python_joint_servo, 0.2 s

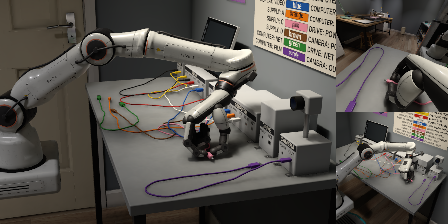R joints 20 49 54 -82 135 117, 588 -363 803, 1 -41 -91, -100 1 -1, 0, tips 25 52 154, 26 80 156, 9 62 93, -14 58 83, -30 58 75. Torso joints 289. Base. Camera 195 -1502 1327, 23 92 -31, 97 -24 -1
arm.servo_j([0.350, 0.848, 0.935, -1.440, 2.364, 2.038])
arm.gripper.move(0.000)
arm.move_thumb(0.025, 0.052, 0.154)
arm.move_index(0.026, 0.080, 0.156)
arm.move_middle(0.009, 0.062, 0.093)
arm.move_ring(-0.014, 0.058, 0.083)
arm.move_little(-0.030, 0.058, 0.075)
torso.move(0.289)
base.move(0.000, 0.000, 0.000)

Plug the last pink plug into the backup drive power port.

arm.servo_j([0.352, 0.794, 0.979, -1.421, 2.253, 2.008])
arm.move_thumb(0.026, 0.060, 0.150)
arm.move_index(0.028, 0.071, 0.151)
arm.move_middle(0.009, 0.062, 0.091)
arm.move_ring(-0.014, 0.059, 0.080)
arm.move_little(-0.030, 0.059, 0.073)
